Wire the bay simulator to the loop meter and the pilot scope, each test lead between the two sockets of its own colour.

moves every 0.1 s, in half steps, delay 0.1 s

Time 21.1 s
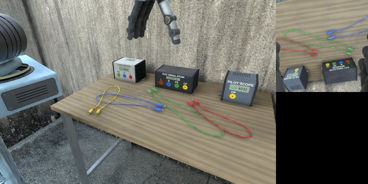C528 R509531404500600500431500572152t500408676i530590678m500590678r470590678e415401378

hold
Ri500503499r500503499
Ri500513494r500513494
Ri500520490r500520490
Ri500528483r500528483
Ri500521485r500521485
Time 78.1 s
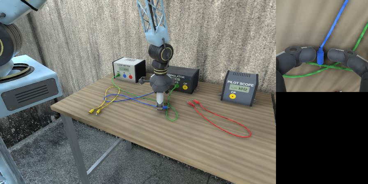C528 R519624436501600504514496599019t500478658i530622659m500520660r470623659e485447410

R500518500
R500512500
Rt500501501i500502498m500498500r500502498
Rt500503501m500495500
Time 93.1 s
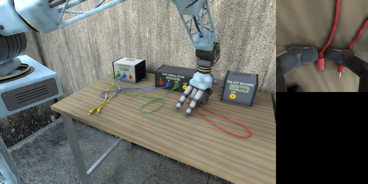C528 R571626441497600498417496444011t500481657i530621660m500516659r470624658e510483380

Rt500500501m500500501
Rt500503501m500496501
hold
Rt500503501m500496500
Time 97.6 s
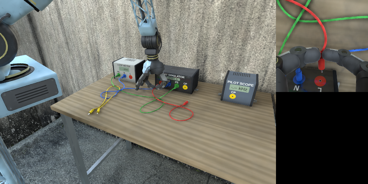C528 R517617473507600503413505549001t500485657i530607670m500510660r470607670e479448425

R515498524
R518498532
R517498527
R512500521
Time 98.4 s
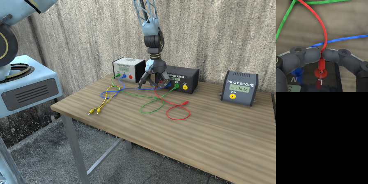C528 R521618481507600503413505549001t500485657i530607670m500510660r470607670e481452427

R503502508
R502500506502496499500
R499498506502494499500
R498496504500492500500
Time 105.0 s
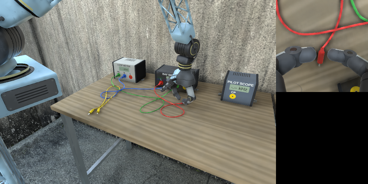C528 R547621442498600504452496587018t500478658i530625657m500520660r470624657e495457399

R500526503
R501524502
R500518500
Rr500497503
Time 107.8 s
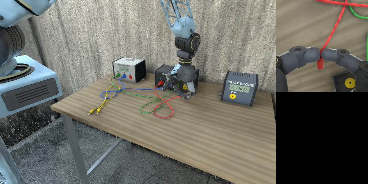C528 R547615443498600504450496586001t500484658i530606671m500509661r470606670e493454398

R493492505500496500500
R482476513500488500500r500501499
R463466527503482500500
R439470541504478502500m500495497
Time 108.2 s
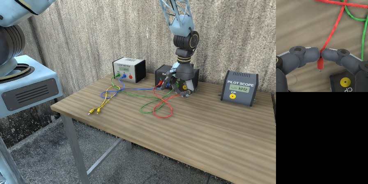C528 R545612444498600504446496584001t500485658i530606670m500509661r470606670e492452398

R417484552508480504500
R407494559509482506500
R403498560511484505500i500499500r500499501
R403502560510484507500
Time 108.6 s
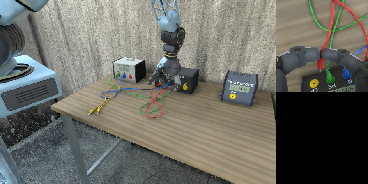C528 R526609457494599509434489574001t500485658i530606670m500509661r470607670e487446399

R403502560510486507500r500500501
R405502560510486507500i500501500
R403502560510484507500r500499500
R403502560510484507500r500500499
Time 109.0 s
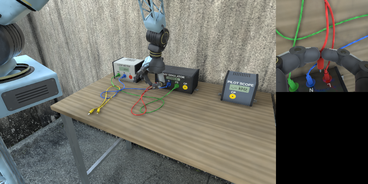C528 R507609469489598515427482566001t500485658i530607670m500509661r470606671e485445402

R403502560511486509500r500500499
R404500559511486509500t500503498i500499500
R403502557510486510500
R403502560509484509500t500503499i500499500r500499501
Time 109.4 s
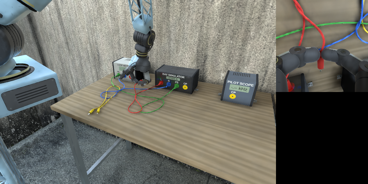C528 R489609479483597519423474558001t500485658i530606671m500509661r470606670e485446404

R404504562509484509500r500500501
R408504561509486509500i500501500
R428510557509488509500
R456522556506492505500m500496498
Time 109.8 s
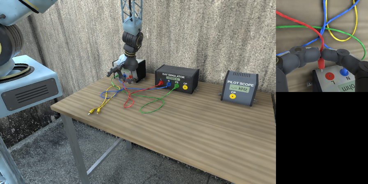C528 R470610491475594522419467548000t500485658i530606670m500508660r470606671e485449411

R487532551503496505500
R509532543
R515526528i500501499r500501499
R509514513502500499500
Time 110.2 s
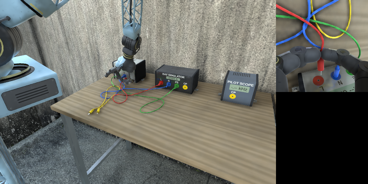C528 R468617502472593523418464545000t500486658i530606670m500508660r470606671e489458418

hold
hold
hold
R508502514
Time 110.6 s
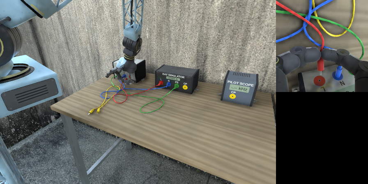C528 R469617502472593524418464545000t500486658i530607670m500508660r470607670e489458419

R514506527
R517508534
R515508531
R509506523
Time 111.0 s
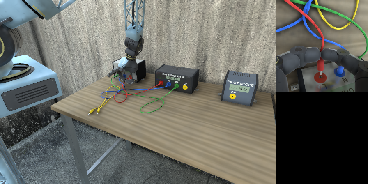C528 R471618507472593524418464545000t500486658i530607670m500508660r470607670e490461421

R503506515
R503508510
R503506510
R503506508
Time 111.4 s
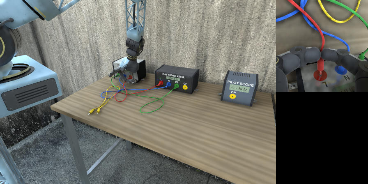C528 R472620511472593524418464545000t500486658i530607670m500508660r470607670e490464424

R503504508
R503502505
R503498505
R503494505502498499500i500499501m500495498r500499500
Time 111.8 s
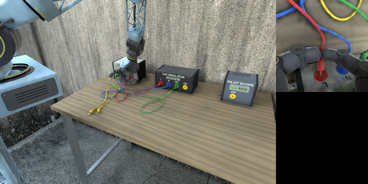C528 R473621512472593524418464545000t500486658i530607670m500508660r470607670e491465424

R502488503502494499500t500503498i500497502m500495497r500497502
R503484500503492498500i500493504m500494496r500494503
R503484500503492498500t500504498i500493504m500493496r500492504
R503486500503494498500i500493503m500492495r500493504
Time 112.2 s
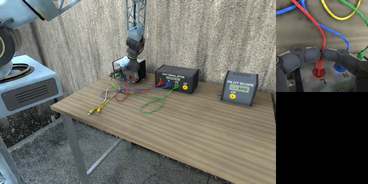C528 R473618511472593524416465541000t500485658i530602673m500508660r470601673e491463423

R503488500502494499500t500505497i500494503r500494503
Rt500506497i500495502
Rm500492495r500497501
hold
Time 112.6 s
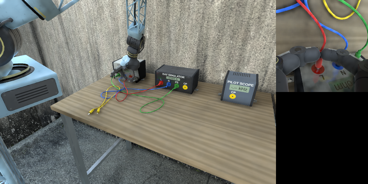C528 R473617511472593524415465538000t500485659i530596676m500508660r470596676e491463422

hold
R501498504t500511493i500504498m500484490r500505498
R503496508t500517488i500506497m500474481r500506497
R503496510t500519487i500504498m500473479r500504498
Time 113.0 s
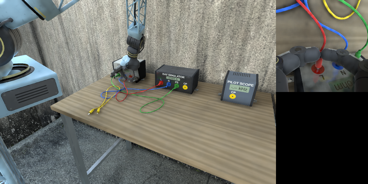C528 R473617511472593524415465538000t500485659i530597675m500508660r470597675e491463422

R503496510m500472479
R504496512t500520486i500499501m500471478r500499501
R507496513t500521486
R508496514t500522485i500498501m500470476r500498501
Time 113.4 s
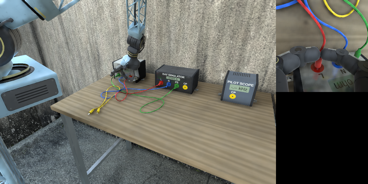C528 R474617513472593523415465539000t500485659i530599674m500507661r470600674e491463423

R508496514
R508496514t500523484i500498501m500468474r500498501e497500507
R508496514e497500507
R508496514t500523483i500498501m500467473r500498501e498500504
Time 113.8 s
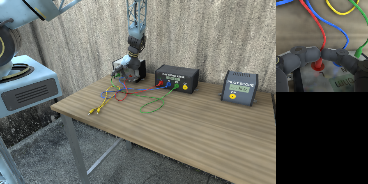C528 R474617513472593523415465539000t500485660i530597675m500507661r470597675e491464423

Re498500501
hold
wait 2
R506496508t500521485i500498501m500470477r500498501
R502498503t500518488i500497501m500474482r500497501
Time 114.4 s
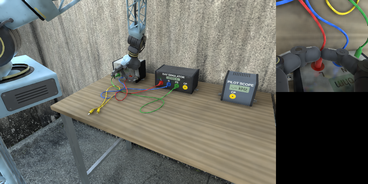C528 R474617514472593523415465539000t500486660i530595676m500507661r470596676e491464424

R502498499t500514490m500479486r500497501
R500498497t500512492m500482489
R499498498t500511493m500484490
Rt500510493i500501500m500485491r500501500
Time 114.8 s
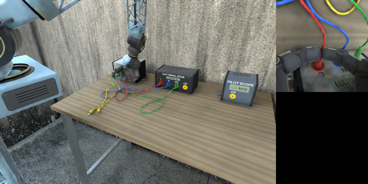C528 R474617513472593524415465538000t500485660i530594677m500507662r470594677e491463423

R500498500t500510494m500487492
R501498502t500509494i500502500r500502499
Rt500506495i500508496m500493494r500508496
R503500500t500498497i500519490m500504497r500519489
R503500500502500499500t500493499i500528482m500511499r500522487
Rt500492499i500521485m500512499
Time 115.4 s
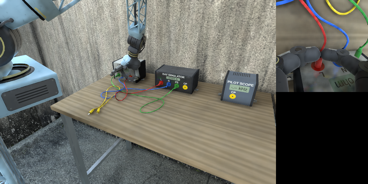C528 R474617513472593524415465538001t500485659i530608670m500509660r470606670e491464423

Rt500493500i500512490m500510501r500513490
Ri500505496m500504500r500509492
R499500498t500499499i500505496
Ri500502498
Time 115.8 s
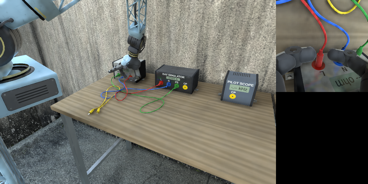C528 R474617514472593524415465538019t500478658i530624658m500520660r470623658e491463423

Rt500501500i500501499
R499498498r500501500
Ri500503497
hold
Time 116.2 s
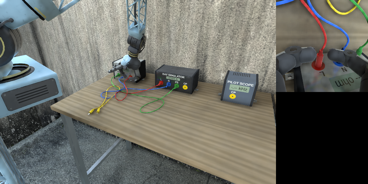C528 R474617513473593524414465538018t500478658i530623659m500520660r470626656e491463423

hold
R501490494
R502478486
R501470477
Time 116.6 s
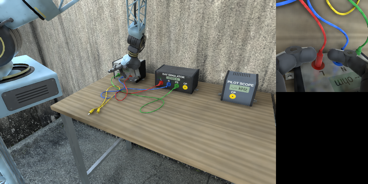C528 R474615513473593524414465538018t500478658i530623659m500520660r470625657e490463422

R499468471
R497472472
R497478475
R500488486
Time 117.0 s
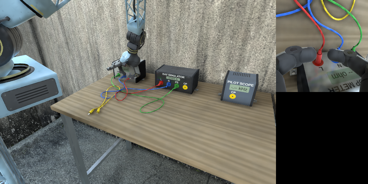C528 R474610507473593524414465538018t500478658i530623659m500520660r470625657e489457417

R501496494
hold
hold
hold
hold
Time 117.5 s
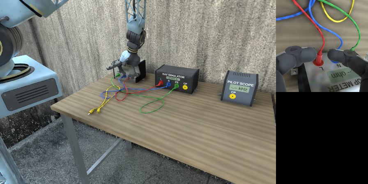C528 R474609506472593524415465538018t500478658i530623659m500520660r470625657e489456415

R500500503
hold
hold
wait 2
R500492500e500492500
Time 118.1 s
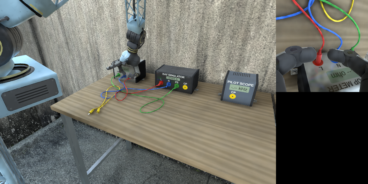C528 R474609506472593524414465538018t500478658i530623659m500520660r470625657e489456415

R500478500e500478500
R500462500e500462500
R500452500e499452498
R500442500e497446495
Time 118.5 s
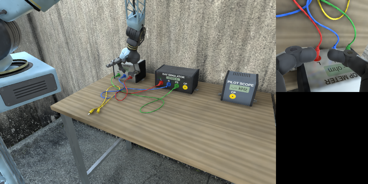C528 R474603506473593524415465538018t500478658i530623659m500520660r470625657e489452415

R500446500e498450497
R500452500e499454498
R500458500e500458500
R500458500e500458500
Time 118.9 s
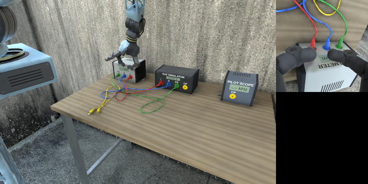C528 R474592506473593524414465538018t500478658i530623659m500520660r470625657e488440415

R499458498e502458499
R502458499e500458500
R500460500e501460502
R500458500e500458500
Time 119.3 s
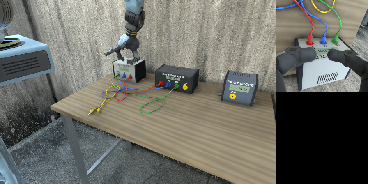C528 R474584506473593524414465538018t500478658i530623659m500520660r470625657e488433414

R500460500e501458502
R500468500e503464505
R500484500e505480507
Re502492503
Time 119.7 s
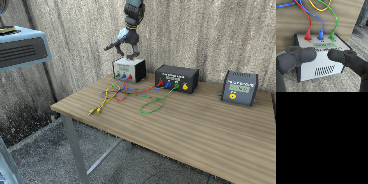C528 R474577506473593524414465538018t500478658i530623659m500520660r470625657e489424415

R500498500
R500494500
R500492500
R500492500e502492499
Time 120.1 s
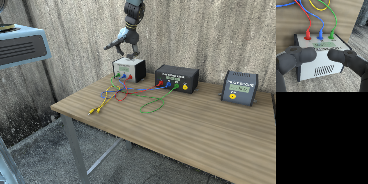C528 R474577506473593524414465538018t500478658i530623659m500520660r470625657e489424415

R500490500e503490500
R500490500e501490502
R499492498e500490500
R500490500e499490498
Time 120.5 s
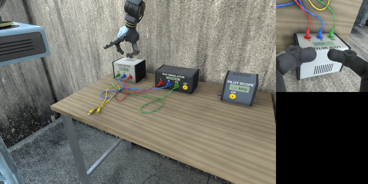C528 R474575506472593524415465538018t500478658i530623659m500520660r470625657e489422415

R500488500e500488500
R500490500e500490500
R500490500e500490500
R500492500e500494500
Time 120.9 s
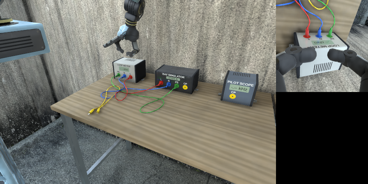C528 R474573506473593524414465538018t500478658i530623659m500520660r470625657e489420415

R500492500e500492500
R500494500e500496500
Re500496500
hold
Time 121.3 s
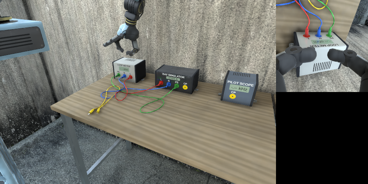C528 R474572506472593524414465538018t500478658i530623659m500520660r470625657e489419415

hold
hold
R493506487500514500500
R484514474499532498500
R475524459495552496500
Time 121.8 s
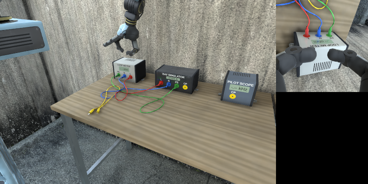C528 R474573505474593526417465543018t500478658i530623659m500520660r470625657e487417416

R469528451492564496500
R468532444492570496500
R468534442492572496500
R470534441490574497500
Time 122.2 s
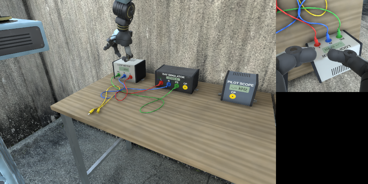C528 R469578497486595530439468572018t500478658i530623659m500520660r470625657e478409424

R470534441490574500500
R468534442490574500500
R469534439490572500500e446504566
R467534440490572500500e459512559
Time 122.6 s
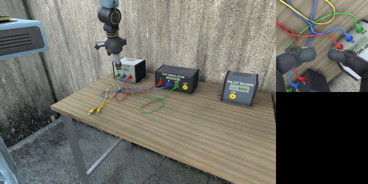C528 R463585485501596527483473595018t500478658i530623659m500520660r470625657e465406438

R467534440490574503500e472520550
R467536440491574504500e484524543
R467536440492574506500e496530535
R468536442493572507500
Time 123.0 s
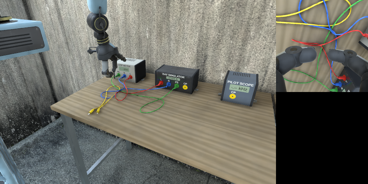C528 R457592472511598518534480592018t500478658i530623659m500520660r470625657e460410447

R467534440493572507500
R468534442496572508500
R467534440496574508500
R469536439499574508500
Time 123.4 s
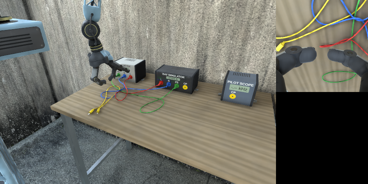C528 R450600459513599506580486559018t500478658i530623659m500520660r470625657e468420449

R470536441499572508500
R467536440500572510500e592570446
R467534440501572509500e599580432
R467538437503570508500
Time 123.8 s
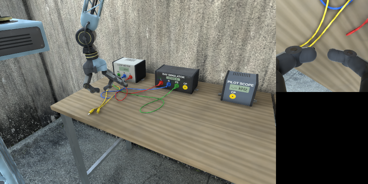C528 R444606448509600500598491518018t500478658i530623659m500520660r470625657e480429443

R469540439503562508500
R473542453502540506500
R481536467
R488522484
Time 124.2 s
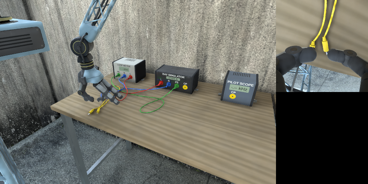C528 R438614437504600499597496476018t500478658i530623659m500520660r470625657e498448429

R497508495502500499500
hold
R500500500500500500500
hold
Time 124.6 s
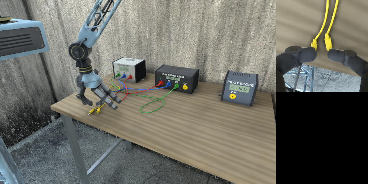C528 R437617435504600499597496475018t500478658i530623659m500520660r470625657e501453427

hold
R493504493500516500500t500498500m500502500
R483512487500532500500
R476518483500542500500
